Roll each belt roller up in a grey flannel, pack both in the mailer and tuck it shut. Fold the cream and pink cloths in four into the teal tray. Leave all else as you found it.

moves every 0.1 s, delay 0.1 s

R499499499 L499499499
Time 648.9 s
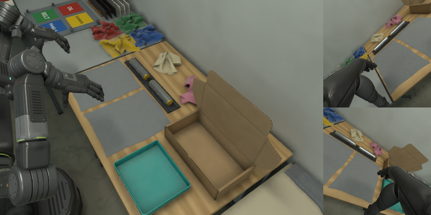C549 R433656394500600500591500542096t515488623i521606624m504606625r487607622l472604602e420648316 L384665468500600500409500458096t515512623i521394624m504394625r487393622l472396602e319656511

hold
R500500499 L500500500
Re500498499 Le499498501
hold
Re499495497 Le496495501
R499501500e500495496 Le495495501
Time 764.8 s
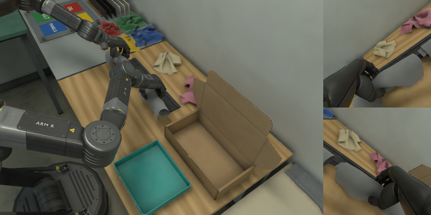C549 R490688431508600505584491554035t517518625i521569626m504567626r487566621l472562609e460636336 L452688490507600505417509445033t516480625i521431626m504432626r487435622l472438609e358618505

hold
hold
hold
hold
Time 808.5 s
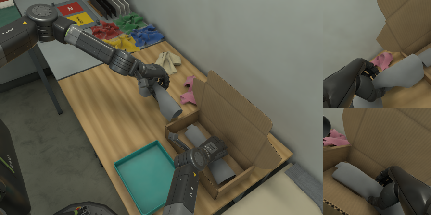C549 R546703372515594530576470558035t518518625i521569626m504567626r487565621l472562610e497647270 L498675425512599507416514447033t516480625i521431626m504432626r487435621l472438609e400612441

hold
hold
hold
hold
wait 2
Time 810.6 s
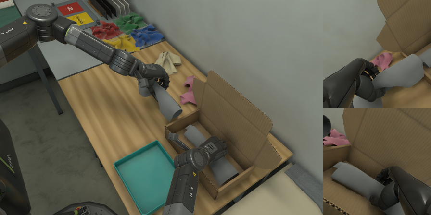C549 R546703372515594530576470558040t514521624i521576624m504576625r488575622l473577610e497647270 L498675425512599507416514447033t516480625i521431626m504432626r487435621l472438609e400612441

R498493499499501498500t501498501i500500501
R498488499498503497500t501500501i500501501r500497500l500498500
R498483500497504495500t501505500i500498500m500499500r500496500l500496500
R498482501497504495500t501511499i500495500m500497500l500496500
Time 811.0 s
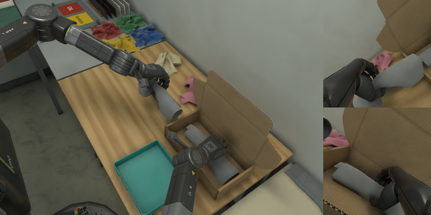C549 R546700372519594528576468556043t515519624i521578625m504576625r488575622l473577609e497647270 L498675425512599507416514447033t516480625i521431626m504432626r487435621l472438609e400612441

R497485501497503495500t500499500i500498500m500498500r500501500l500501500
R498490500498503496500t500498500i500499500r500499500l500498500
R498496499498502497500t500502500i500498500m500499500r500496500l500496500
Rt500501500i500498500m500498500r500498500l500499500
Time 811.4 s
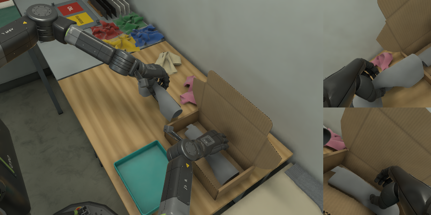C549 R545695372526594523577465554037t515522624i521575625m504574625r488573622l473575609e498647271 L498675425512599507416514447033t516480625i521431626m504432626r487435621l472438609e400612441

R498500499t500503500i500495500m500496500r500497500l500497500
R498499499500501499500t500503500i500495500m500496500r500496500l500496500
Ri500495500m500496500
R498499499499500499500t500503500i500495500m500496500r500495500l500495500
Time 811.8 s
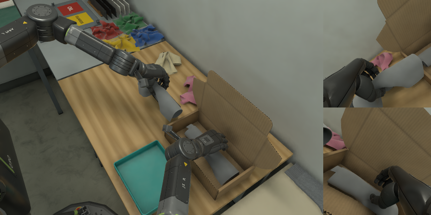C549 R545695372528593522577465554028t515526624i521569625m504570625r488568622l473570610e497647271 L498675425512599507416514447033t516480625i521431626m504432626r487435621l472438609e400612441

R498499498499500499500t500503500i500495500m500496500r500496500l500495500
Ri500495500m500496500r500495500l500495500
R498499498t500503500i500495500m500496500r500495500l500495500
R498498499t499503500i500495500m500496500r500495500l500494500
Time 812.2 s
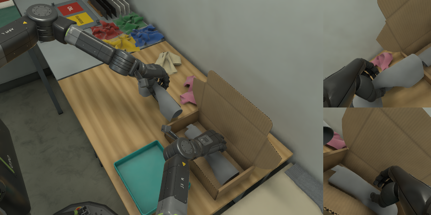C549 R545695372529593521576464554020t516529624i521563625m504565625r488562622l473564610e497647271 L498675425512599507416514447033t516480625i521431626m504432626r487435621l472438609e400612441

R498498499500500499500t499503500i500495500m500496500r500495500
Rt500503500i500495500m500496500r500497500
Rt500504500i500497500m499496500
Rt500504500m499496500
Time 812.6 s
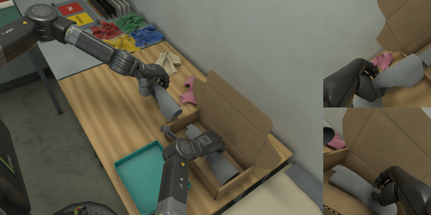C549 R544695372529593521576464554011t515533624i521557626m504560625r488557622l473559610e497648270 L498675425512599507416514447033t516480625i521431626m504432626r487435621l472438609e400612441

Rt500504500m500497500
Rt500504499i500497499m500499500
R500499499t500501500i501500500m500499500
R502501499t500503499i500498499
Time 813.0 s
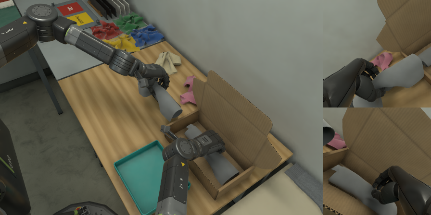C549 R544695372530593521576464554003t515538624i521555625m504557625r488557622l473559610e497648270 L498675425512599507416514447033t516480625i521431626m504432626r487435621l472438609e400612441

R505503498t500499500i500501500
R506504498
R506503498t500499501
R503501499
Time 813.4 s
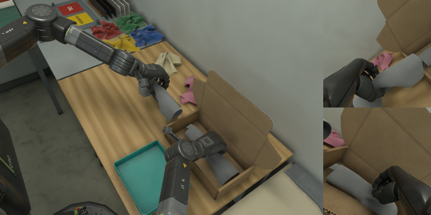C549 R547697371529593521576464554004t515537624i521555625m504556625r488557622l473559610e497648271 L498675425512599507416514447033t516480625i521431626m504432626r487435621l472438609e400612441

hold
hold
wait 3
R499500499
R499501499
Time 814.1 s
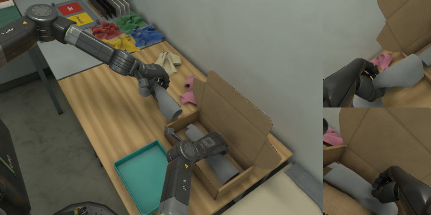C549 R547697371530593521576464554003t515538624i521556625m504556625r488557622l473559610e497648271 L498675425512599507416514447033t516480625i521431626m504432626r487435621l472438609e400612441

R499503500t500499500
R499499499
hold
R500497500
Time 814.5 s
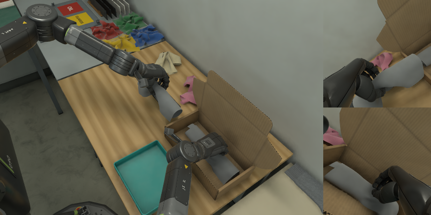C549 R547698371529593521576464554004t515537624i521556625m504556625r488557622l473559610e497648271 L498675425512599507416514447033t516480625i521431626m504432626r487435621l472438609e400612441

hold
hold
hold
hold
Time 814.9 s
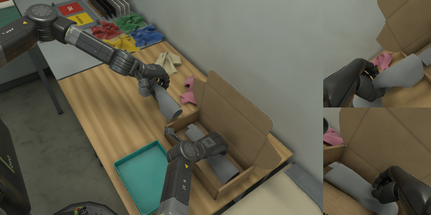C549 R547697371529593521576464554004t515537624i521556625m504556625r488557622l473559610e497648271 L498675425512599507416514447033t516480625i521431626m504432626r487435621l472438609e400612441

R500499500
R501500500
R501500501500500499500
R502500501501500499500
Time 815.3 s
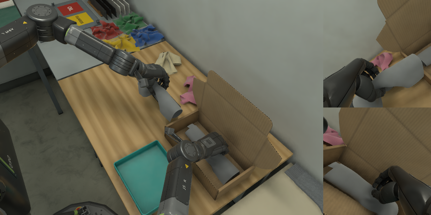C549 R548697371530593521576464554004t515537624i521556625m504556625r488557622l473559610e497648271 L498675425512599507416514447033t516480625i521431626m504432626r487435621l472438609e400612441

R502500502501500499500
R503501502501501499500
R504501502501501498500
R504501502501500498500
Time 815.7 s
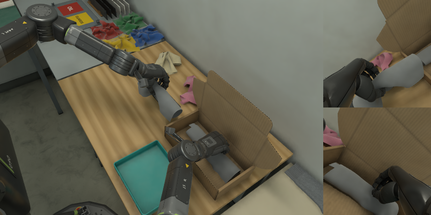C549 R549697372531592522576462553002t515539624i521556625m504556625r488557622l473559610e496649273 L498675425512599507416514447033t516480625i521431626m504432626r487435621l472438609e400612441

R504501502t500498501
R504501502501500499500
R504501502501500498500t500496501
R504501502501500498500t500495501
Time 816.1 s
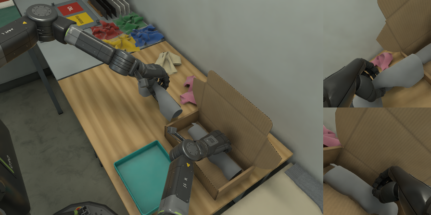C549 R551697374533591524575459553000t515540623i521556625m504556625r488557622l473559610e496649274 L498675425512599507416514447033t516480625i521431626m504432626r487435621l472438609e400612441

R504500502t500494502
R504501502501500499500
R503501501501500498500t500494502
R503501501
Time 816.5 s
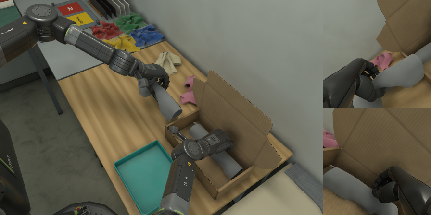C549 R553697375535590525574457552002t515539624i521556625m504556625r488557622l473559610e496650275 L498675425512599507416514447033t516480625i521431626m504432626r487435621l472438609e400612441

R502501501501501499500
R502501500t499494501
R502501500501500499500
R502500500
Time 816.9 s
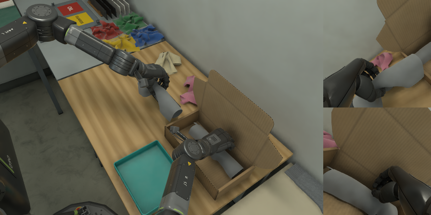C549 R554697376537589526573455551003t515537624i521556625m504555625r488557622l473559610e495650276 L498675425512599507416514447033t516480625i521431626m504432626r487435621l472438609e400612441

hold
Rm500502501
hold
Rm501503501
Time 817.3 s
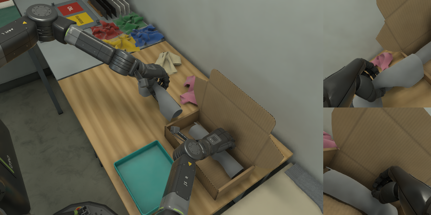C549 R555697376537589526573454551004t515537624i521556625m504555625r488557622l473559610e495651276 L498675425512599507416514447033t516480625i521431626m504432626r487435621l472438609e400612441

hold
hold
Rt499497501
Rm500502500
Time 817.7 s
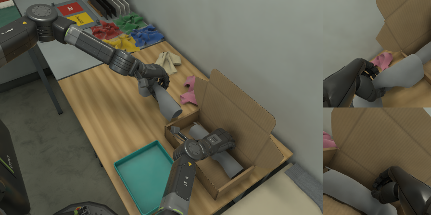C549 R555697376537589526573454551005t515536625i521556625m505556625r488557622l473559610e495651276 L498675425512599507416514447033t516480625i521431626m504432626r487435621l472438609e400612441

Rt499498501
R499499499m499502501
R499497499499500501500m499502501
R498495498498500502500
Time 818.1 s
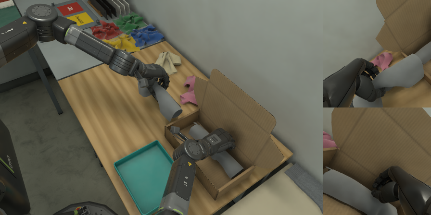C549 R555696376537589526573455551005t515536625i521556625m504558626r488557622l473559610e496650276 L498675425512599507416514447033t516480625i521431626m504432626r487435621l472438609e400612441

R497491497498500502500
R496487497498500503500t500500499
R495484496497500504500t500502499m500499499
R494484495497500504500m500498499
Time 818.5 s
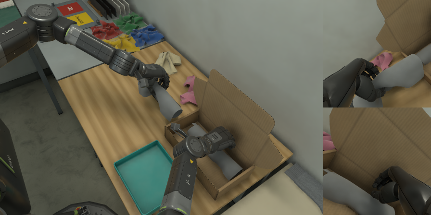C549 R554692375533592523575460552006t515535625i521556625m504558626r488557622l473559610e498647275 L498675425512599507416514447033t516480625i521431626m504432626r487435621l472438609e400612441

R494482493497500504500t500502500
R494480490496499505500
R495478486496500506500
R496477483496500506500
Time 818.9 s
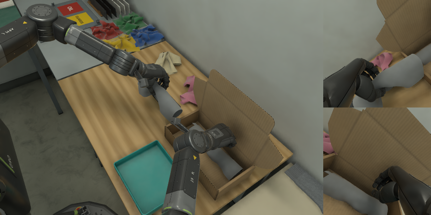C549 R551685371526595518578468554004t515537625i521556625m504556625r488557622l473559610e500641271 L498675425512599507416514447033t516480625i521431626m504432626r487435621l472438609e400612441

R497477480496500505500e507480485
R497479478496500505500
R497483476497500504500
R498486474498499504500
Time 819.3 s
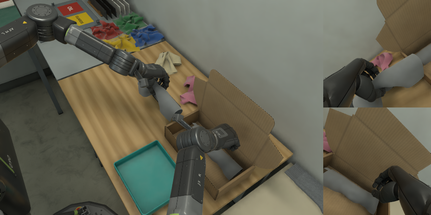C549 R550677362520597513579476556004t515537625i521556625m504556625r488557622l473559610e502634264 L498675425512599507416514447033t516480625i521431626m504432626r487435621l472438609e400612441

R499488471498498503500
R501488469498498503500
R501489469498498502500
R501491470499497502500
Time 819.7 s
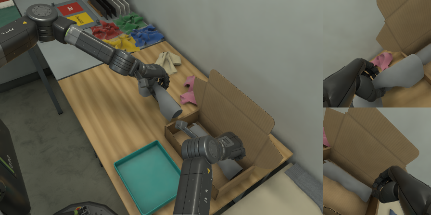C549 R550673349516598511579481559004t515537625i521556625m504556625r488557622l473559610e502630253 L498675425512599507416514447033t516480625i521431626m504432626r487435621l472438609e400612441

R501493475
R501494481499498501500
R500496490499499501500
R499497496
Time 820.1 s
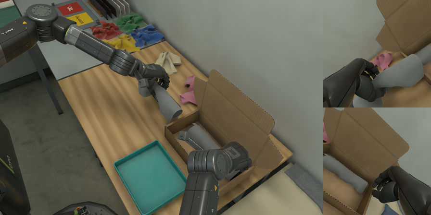C549 R551671341514599510577483561004t515537625i521556625m504556625r488557622l473559610e500628246 L498675425512599507416514447033t516480625i521431626m504432626r487435621l472438609e400612441

hold
hold
hold
R499499500 B501494500
B502482501
